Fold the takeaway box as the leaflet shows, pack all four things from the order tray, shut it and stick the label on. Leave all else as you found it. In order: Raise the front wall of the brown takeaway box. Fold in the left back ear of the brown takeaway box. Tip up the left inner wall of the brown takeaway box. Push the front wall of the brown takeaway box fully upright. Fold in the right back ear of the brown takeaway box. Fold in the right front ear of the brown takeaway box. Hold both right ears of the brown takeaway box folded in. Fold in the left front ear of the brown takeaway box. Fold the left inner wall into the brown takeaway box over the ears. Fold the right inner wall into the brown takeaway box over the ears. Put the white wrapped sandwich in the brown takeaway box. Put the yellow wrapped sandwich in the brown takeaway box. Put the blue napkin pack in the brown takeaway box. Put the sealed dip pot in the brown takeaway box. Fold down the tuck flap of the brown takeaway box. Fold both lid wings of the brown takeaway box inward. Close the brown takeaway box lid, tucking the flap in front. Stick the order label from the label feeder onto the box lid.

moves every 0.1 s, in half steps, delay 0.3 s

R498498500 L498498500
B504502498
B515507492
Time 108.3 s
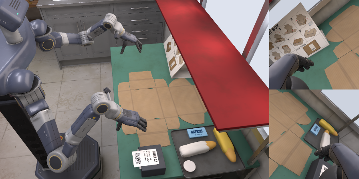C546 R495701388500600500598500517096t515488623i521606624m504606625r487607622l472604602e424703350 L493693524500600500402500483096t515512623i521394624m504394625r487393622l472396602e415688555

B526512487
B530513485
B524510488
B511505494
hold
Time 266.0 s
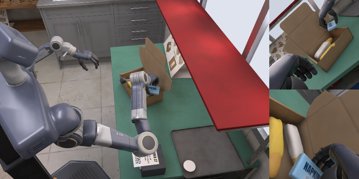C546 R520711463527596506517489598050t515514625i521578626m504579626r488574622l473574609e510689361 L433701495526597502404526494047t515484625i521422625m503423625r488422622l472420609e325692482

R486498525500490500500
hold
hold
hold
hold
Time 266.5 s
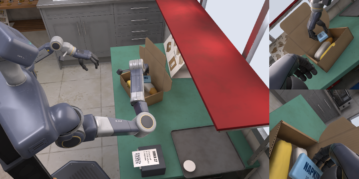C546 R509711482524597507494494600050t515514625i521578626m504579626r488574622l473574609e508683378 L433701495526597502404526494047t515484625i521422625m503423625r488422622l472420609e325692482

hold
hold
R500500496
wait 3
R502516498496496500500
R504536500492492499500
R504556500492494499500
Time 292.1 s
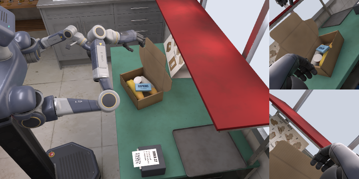C546 R501653480542588521579453540039t515520624i521574625m504574625r487574622l472577609e472665395 L442701510525597493408526529047t515484625i521422625m503423625r488422622l472420609e337692537

hold
hold
L504494496498500496500
L513486493499502492500e504494504
L521476492497502486500e506488506
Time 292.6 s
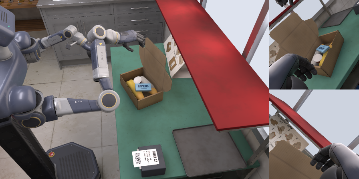C546 R501653480542588521579453539039t515520624i521574625m504574625r487574622l472577609e472665395 L442701510525597493408526529047t515484625i521422625m503423625r488422622l472420609e337692537

L529464490496502480500e505486508
L537454487494502475500e509482513
L541444487492502469500e511482511
L545434488489502465500e511482511
L549422490487500461500e513478513
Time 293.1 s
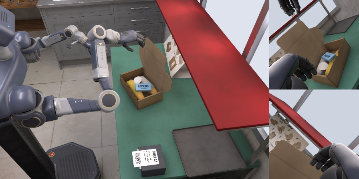C546 R501653480542588521579453539039t515520624i521574625m504574625r487574622l472577609e472665395 L449694508539591489413540529047t515484625i521422625m503423625r488422622l472420609e338689539

L549412494487498457500e511474515
L544404499488496455500e515474513
L542398507486492453500e515472513
L537392515484488451500e517472513
L530390524482486450500e515472513
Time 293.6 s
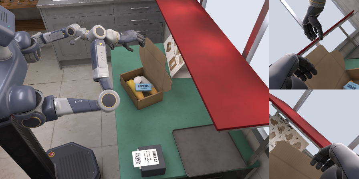C546 R501653480542588521579453539039t515520624i521574625m504574625r487574622l472577609e472665395 L462674506566573480431569524047t515484625i521422625m503422625r488422622l472420609e340683542

L522390532482484450500
L515394539484480453500
L506400545483478457500
L498408548483476459500e517462509
L492416550483474461500e519470508
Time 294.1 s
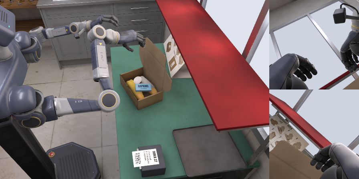C546 R501653480542588521579453539039t515520624i521574625m504574625r487574622l472577609e472665395 L472644513592534482466594504047t515484625i521422625m503422625r488422622l472420609e344675545

L488426549485476465500e522474506
L484438547486476469500e518476505
L483450543488478473500e514478505
L481458537490480477500e516484503
L484466529489484483500e512488503
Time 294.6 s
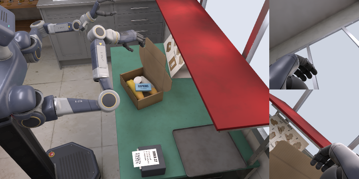C546 R501653480542588521579453539039t515520624i521574625m504574625r487574622l472577609e472664395 L471620528600498501502599486047t515484625i521422625m503422625r488422622l472420609e348666547

L486476521493488487500e512486501
L489484513497492490500e510494501
L494492506498496496500e506498500
Le504500500
hold
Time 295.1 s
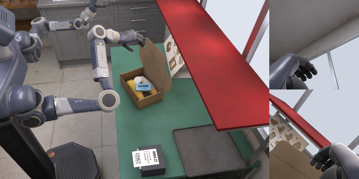C546 R501653480542588521579453539039t515520624i521574625m504574625r487574622l472577609e472664395 L467610538597482517521595479047t515484625i521422625m503422625r488422622l472420609e351661548

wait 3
L498498496
L496498496
hold
L496498496
hold
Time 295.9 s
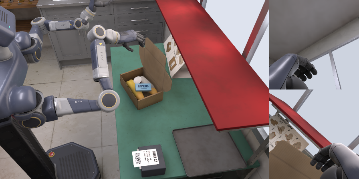C546 R501653480542588521579453539039t515520624i521574625m504574625r487574622l472577609e472665395 L467610539597481518522595479047t515484625i521422625m503422625r488422622l472420609e351661548

hold
hold
L498496496500498498500
L498490494500498496500
L497480490500498494500
L493470485499496490500e524514502
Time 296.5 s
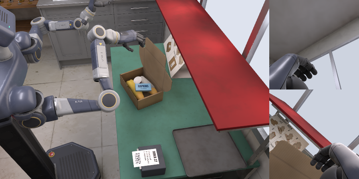C546 R501653480542588521579453539039t515520624i521574625m504574625r487574622l472577609e472665395 L466610539597481518523595479047t515484625i521422625m503422625r488422622l472420609e351661548

L489462483497494486500e536528501
L487456483495492482500e548532500
L485452487493488481500e558534497
L481452492489486481500e563538493
L476454500485484481500e569542487
